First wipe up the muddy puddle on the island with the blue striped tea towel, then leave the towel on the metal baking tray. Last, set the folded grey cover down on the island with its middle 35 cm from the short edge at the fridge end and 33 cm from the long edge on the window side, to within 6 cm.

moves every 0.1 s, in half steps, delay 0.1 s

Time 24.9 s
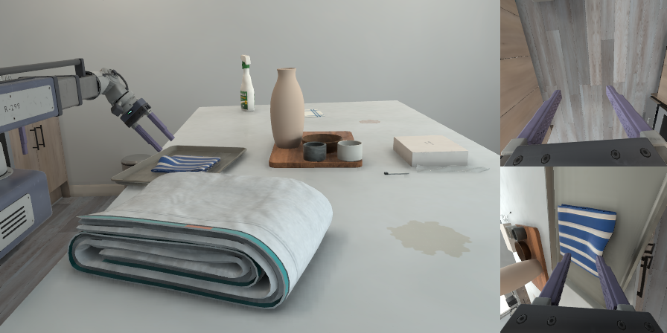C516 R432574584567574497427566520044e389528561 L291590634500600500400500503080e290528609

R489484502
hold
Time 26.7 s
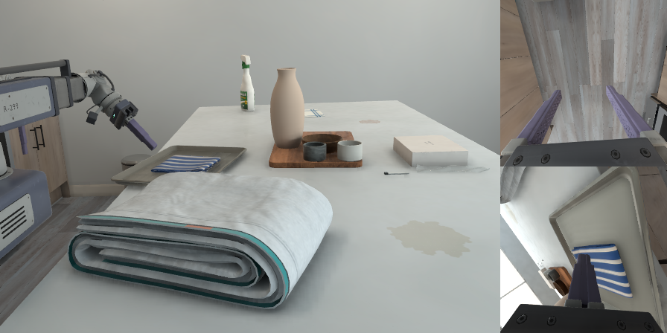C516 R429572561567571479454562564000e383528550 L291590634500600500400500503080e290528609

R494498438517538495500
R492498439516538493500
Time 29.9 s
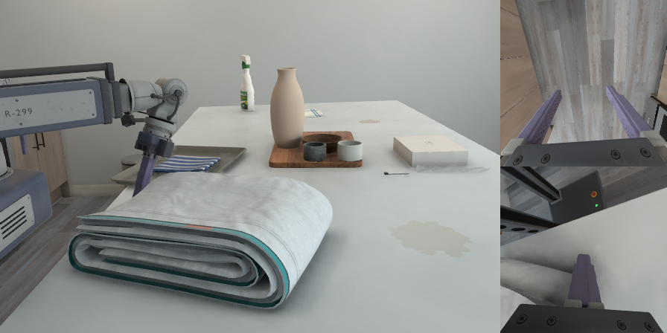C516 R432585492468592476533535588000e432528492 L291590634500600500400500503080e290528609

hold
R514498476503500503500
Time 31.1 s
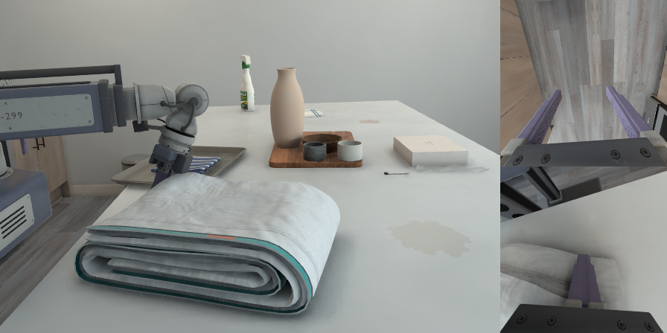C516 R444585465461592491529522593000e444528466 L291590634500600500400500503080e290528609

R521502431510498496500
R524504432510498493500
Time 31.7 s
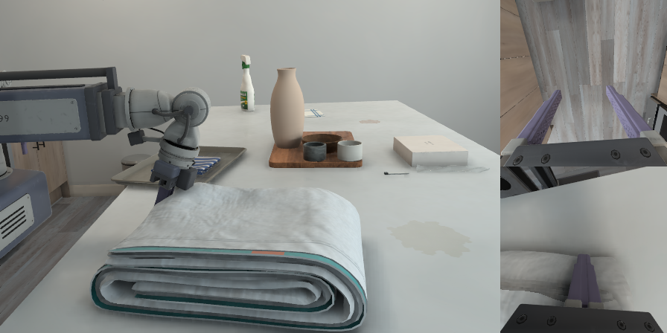C516 R451587446466594501527509596000e447528447 L291590634500600500400500503080e290528609

R547510445503494483515
R513502452503494494500
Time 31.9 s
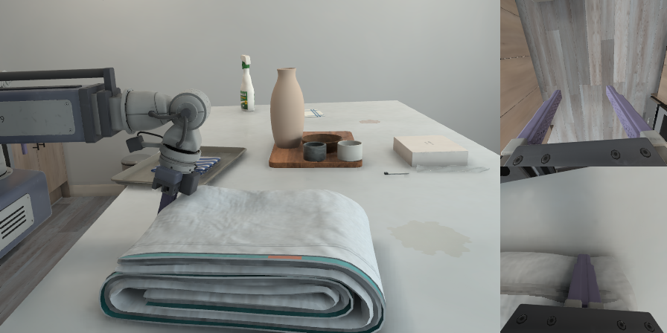C516 R454588441472596502526505596000e447528442 L290590634500600500400500503080e290528609

R473494457505494506540
R458490452510494510540
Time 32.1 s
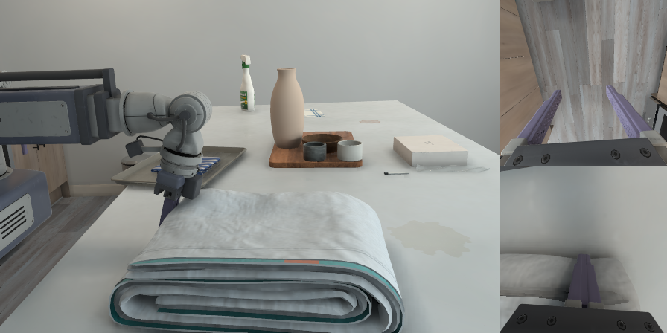C516 R455588436472596503524504597002e448528438 L291590634500600500400500503080e290528609

R462490442510494507540
R474494434508494503540
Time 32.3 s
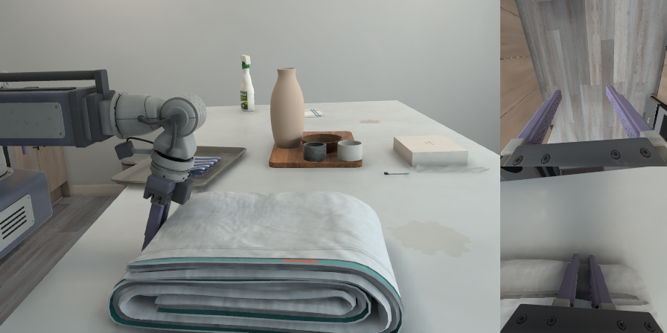C516 R451587431469595506522501598020e446528433 L291590634500600500400500503080e290528609

R477496431503492500540 L500498500
R480496431491490503540
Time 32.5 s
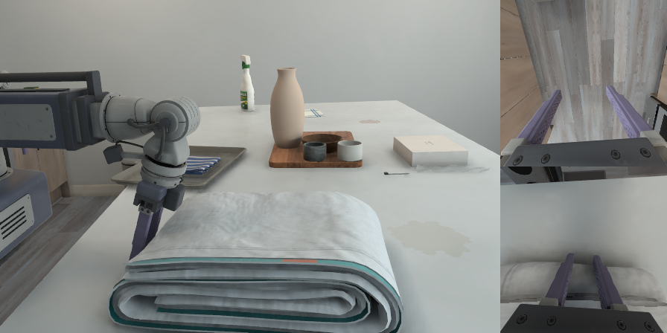C516 R448587424468594508520498598038e445528427 L291590634500600500400500503080e290528609

R480494431479488506537
R478490433471486510500
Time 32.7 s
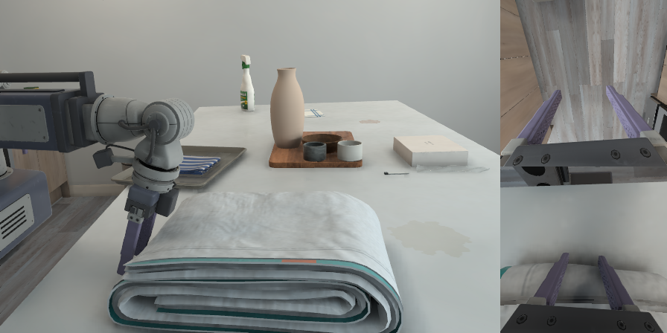C516 R446587417467594504516502599056e443527423 L291590634500600500400500503080e290527609

R478486438473488512500
R484488460481492509500
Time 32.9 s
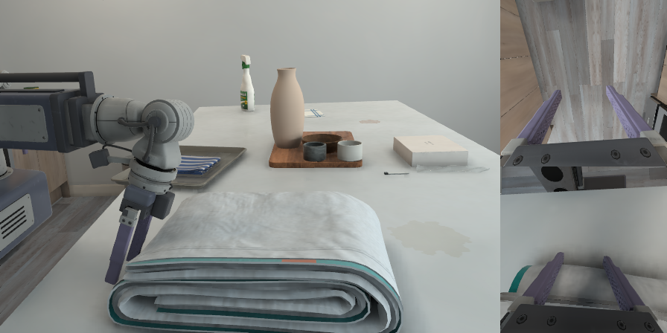C516 R445586412464593495513510599070e443527423 L291590634500600500400500503080e290527609

R492492483
hold
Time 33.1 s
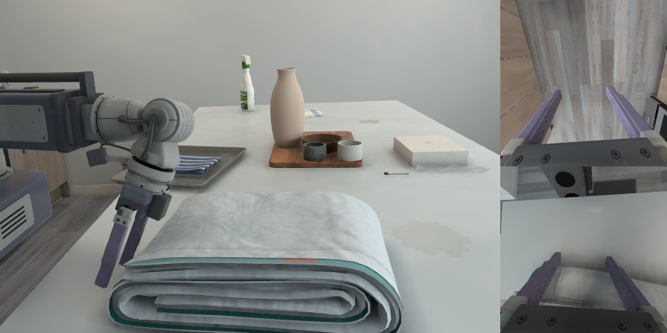C516 R443585407461591487509518598080e443527423 L291590634500600500400500503080e290527609

hold
hold
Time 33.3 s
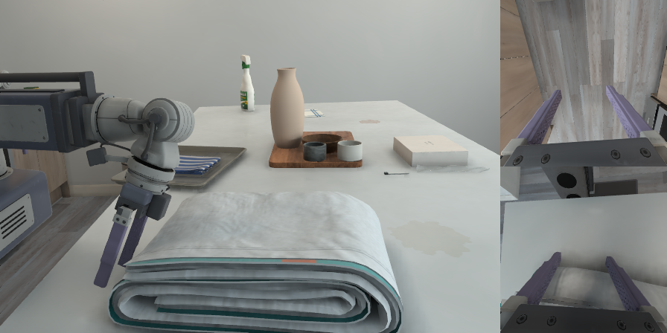C516 R443585407461591487509518598080e443527423 L291590634500600500400500503080e290527609

hold
hold
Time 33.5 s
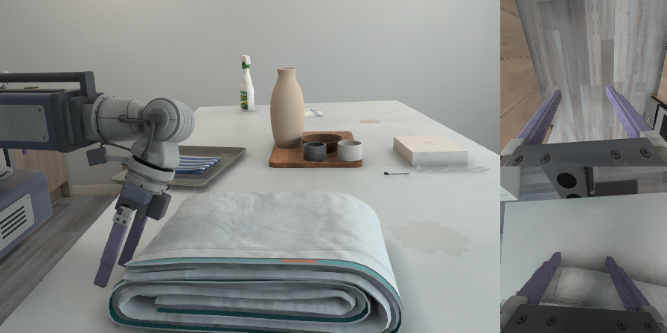C516 R443585407461591487509518598080e443527423 L291590634500600500400500503080e290527609

hold
R500498503
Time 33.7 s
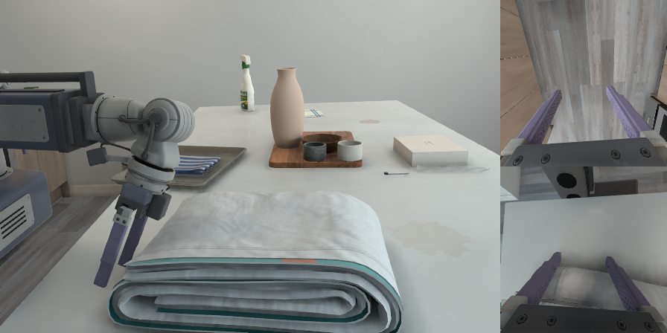C516 R443585407461591487509518598080e444527423 L291590634500600500400500503080e290527609

hold
hold
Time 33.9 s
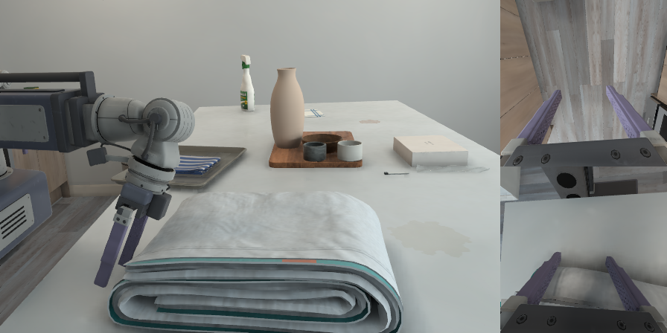C516 R443585407461591487509518598080e444527423 L291590634500600500400500503080e290527609

hold
R528510501502500487500
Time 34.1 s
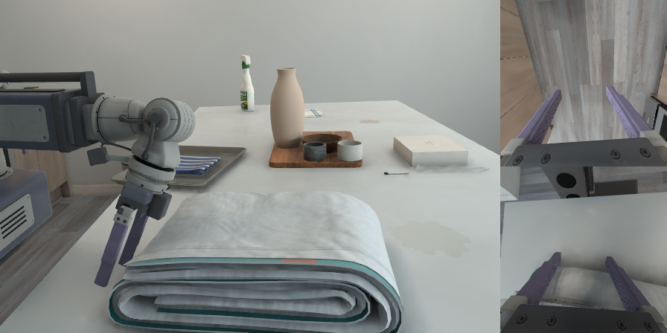C516 R443585407461591487509518598080e444527423 L291590634500600500400500503080e290527609

R561518504505498476500
R579516511511498479500
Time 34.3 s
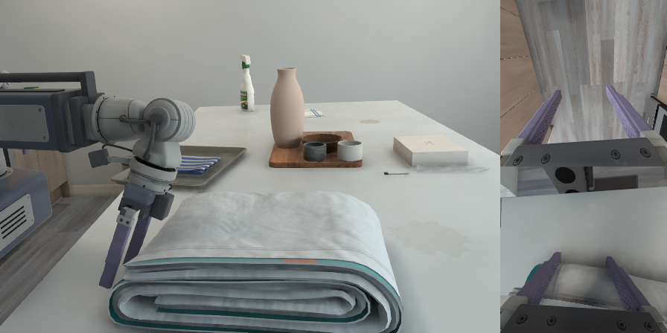C516 R444585407463592487509518598080e444527423 L291590634500600500400500503080e290527609

R581510517517496486500
R584508523522496491500
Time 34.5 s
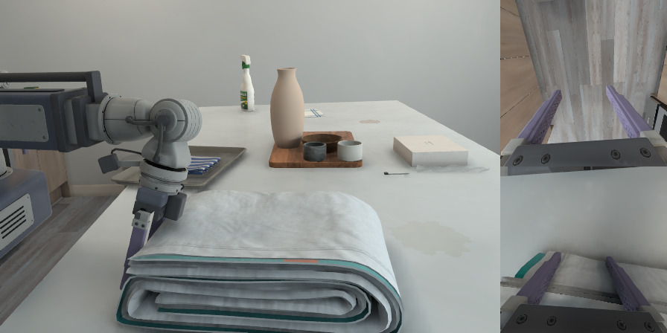C516 R453587409471595491510513599079e446527422 L291590634500600500400500503080e290527609

R587506526523494492500
R587504529523492492500
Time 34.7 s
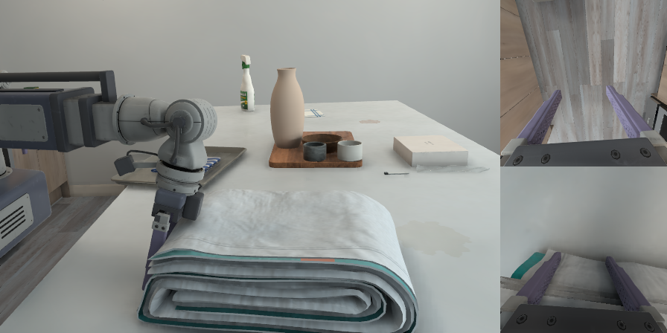C516 R461588411474596497509505599080e452527420 L291590634500600500400500503080e290527609

R585502530520492492500
R585502530514492495500 L500500500
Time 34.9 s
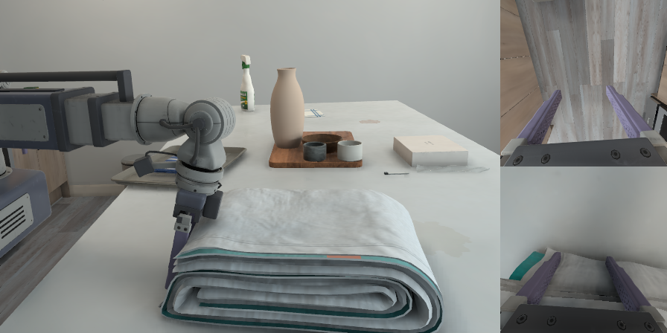C516 R468588413475597502506499600080e459527419 L291590634500600500400500503080e290527609

R588502530509490497500
R588504530506490497500
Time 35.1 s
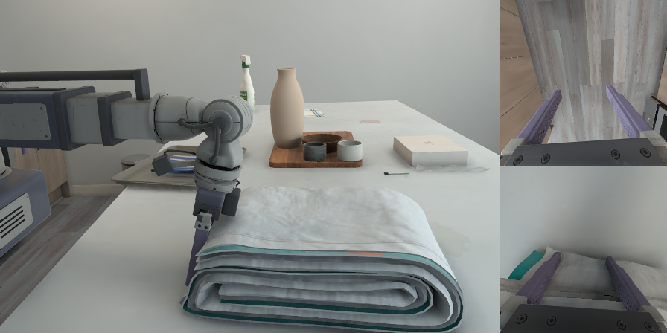C516 R476588415475597504505497600080e466527419 L290590634500600500400500503080e290527609

R587504531507490496500
R585502530507490496500
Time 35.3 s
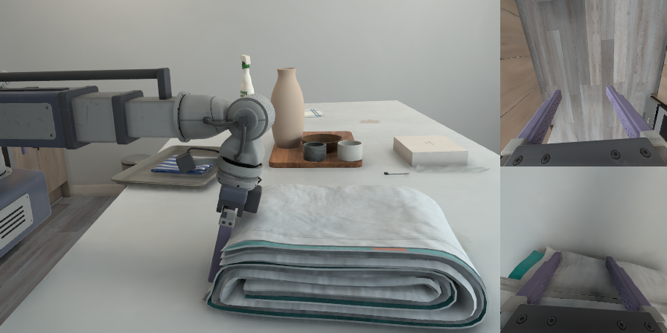C516 R481588417475597503503498600080e473527421 L290590634500600500400500503080e290527609

R588502530507490496500
R588502530506490497500
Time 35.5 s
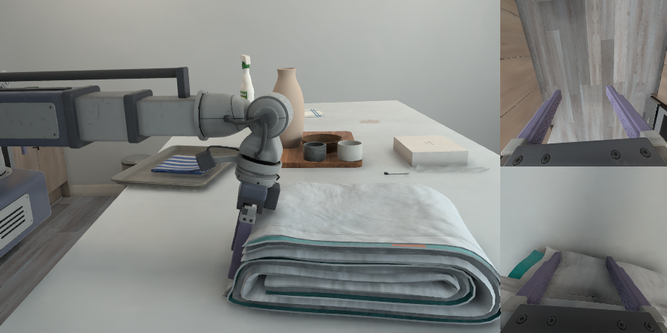C516 R491588420475597502501498600080e480528423 L290590634500600500400500503080e290528609

R587502529
R585502530506492497500
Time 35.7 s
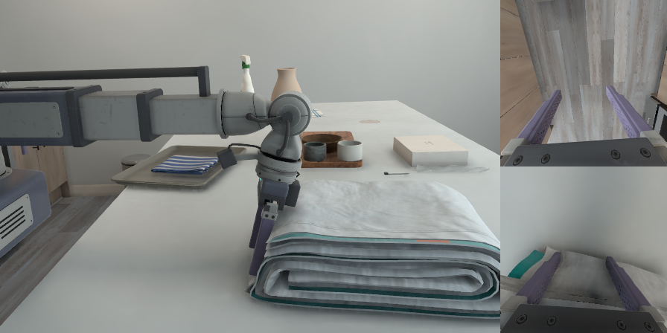C516 R496588422475597501499498600080e488528425 L290590634500600500400500503080e290528609

R585500530
R585500530
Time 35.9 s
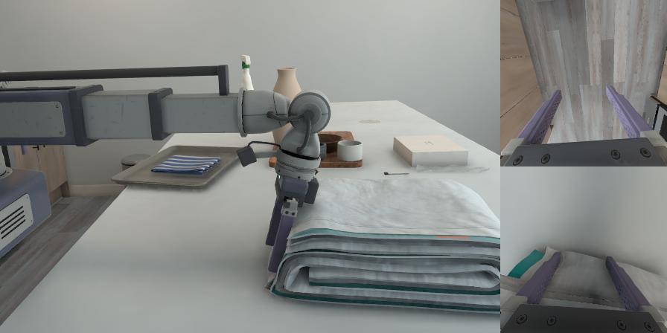C516 R506588425475597501498499600080e495528427 L290590634500600500400500503080e290528609

R585502530
R585500530506494497500
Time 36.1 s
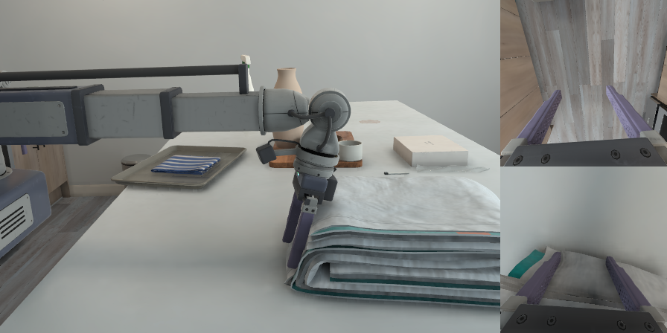C516 R513588427475597501498499600080e503528429 L290590634500600500400500503080e290528609

R585500530
R585502530504496499500
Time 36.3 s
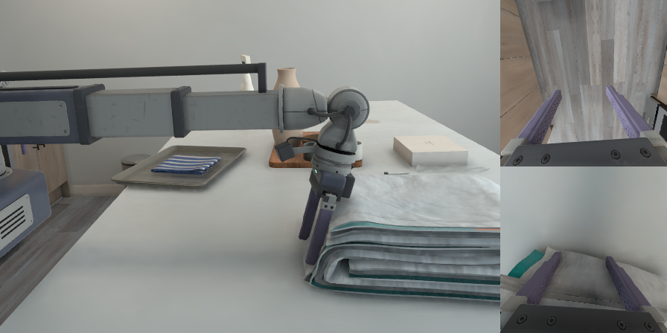C516 R521588430475597500497499600080e510528431 L290590634500600500400500503080e290528609

R585502530
R585502530503498497500
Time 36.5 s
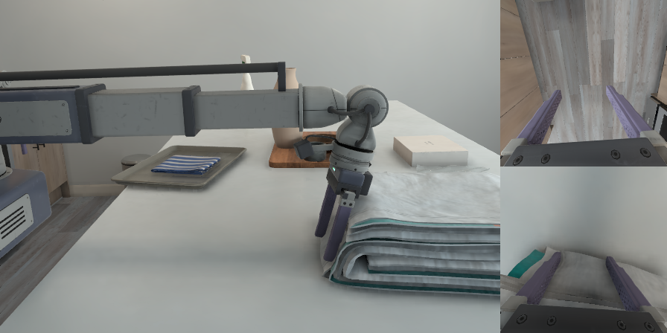C516 R528588432475597500497499600080e518528433 L290590634500600500400500503080e290528609

R581502528
R554500520
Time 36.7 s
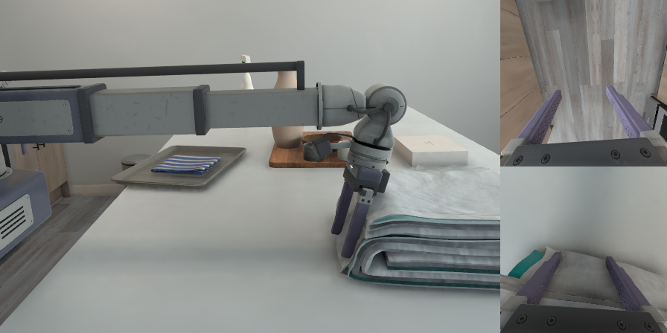C516 R536588434475597500498500600080e525528436 L290590634500600500400500503080e290528609

R526500511 L501498501
hold
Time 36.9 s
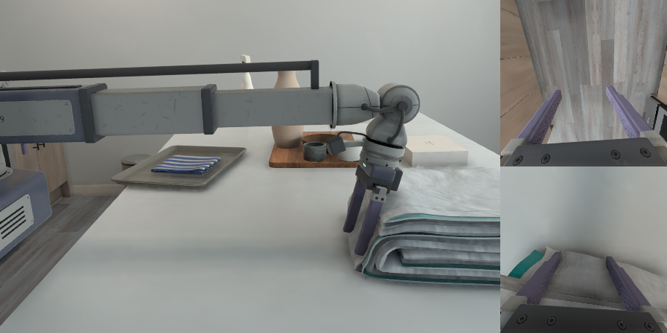C516 R540588436475597499498500600080e531528437 L290590634500600500400500503080e290528609

hold
hold
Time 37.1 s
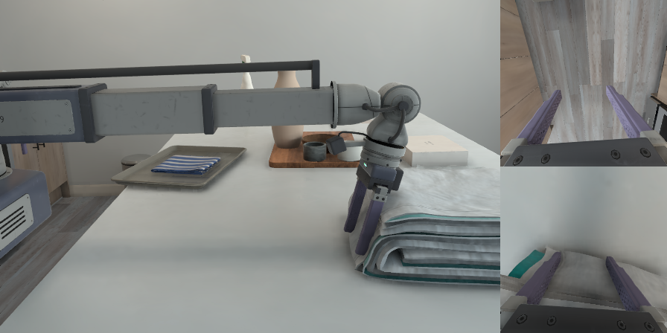C516 R540588436475597500497500600080e531528438 L290590634500600500400500503080e290528609

hold
hold
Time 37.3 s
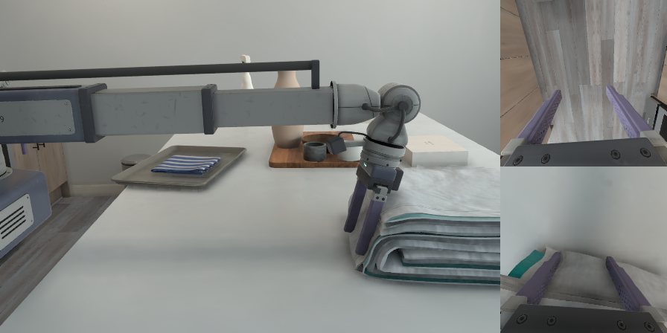C516 R540588436475597500497500600080e531528437 L290590634500600500400500503080e290528609

hold
hold
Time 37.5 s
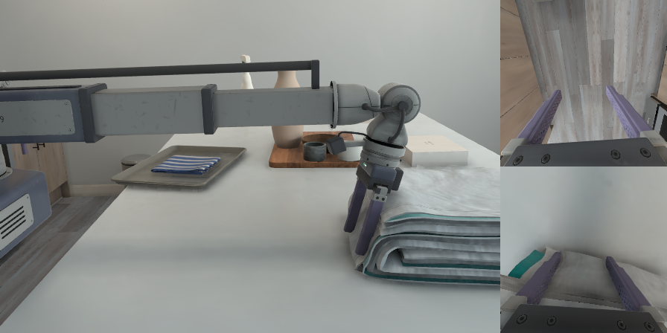C516 R540588436475597500497500600080e531528437 L290590634500600500400500503080e290528609

hold
hold
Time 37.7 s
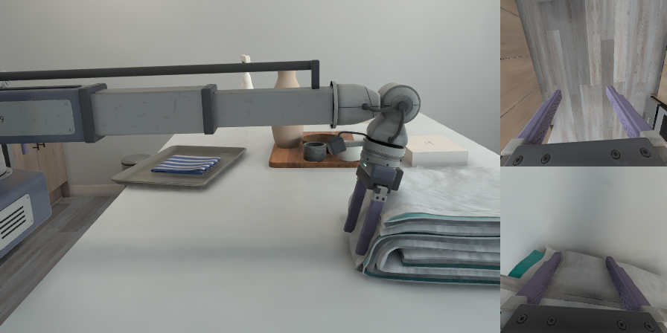C516 R540588436475597500497500600080e531528437 L290590634500600500400500503080e290528609

hold
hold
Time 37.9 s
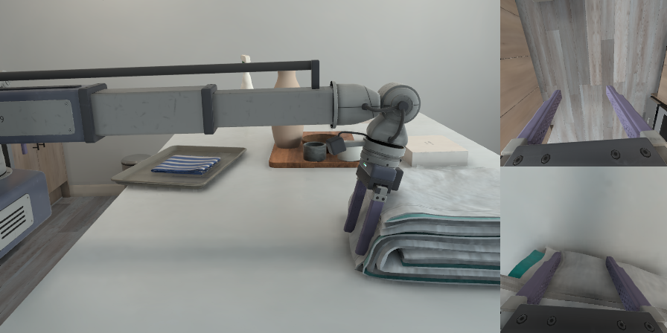C516 R540588436475597500497500600080e531528437 L290590634500600500400500503080e290528609

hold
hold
